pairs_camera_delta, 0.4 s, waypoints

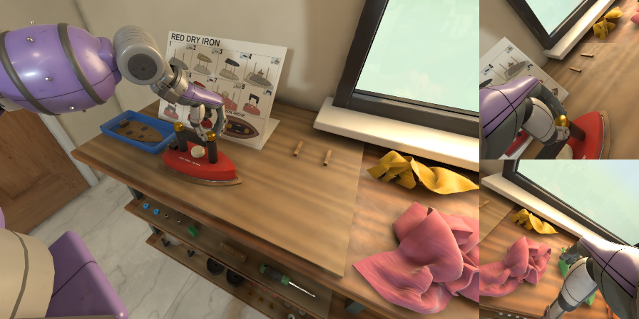R 381 140 197, 0 73 68, 65 -52 55, 96, tips 15 -12 123, 21 106 124, 4 106 125, -13 107 122. L -72 -62 516, 0 72 69, -77 44 -47, 16, tips 16 -32 125, 24 -63 125, 6 -63 125, -11 -43 56. Base. Head 41 43. Camera 455, 0 -73 -68

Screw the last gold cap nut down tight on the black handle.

R: position x=+0 y=+0 z=+0 | L: position x=+0 y=+0 z=+0 rotation rx=-1.0 ry=+32.4 rz=+30.5 grip=-14 thumb thumb_x=+1 thumb_y=-18 thumb_z=-6 index index_x=-2 index_y=+8 index_z=-3 middle middle_x=+0 middle_y=+11 middle_z=-5 ring ring_x=+0 ring_y=+0 ring_z=+0 | base forward=+0 left=+0 turn_left=+0.0 | head pan=-0.1 tilt=+0.0
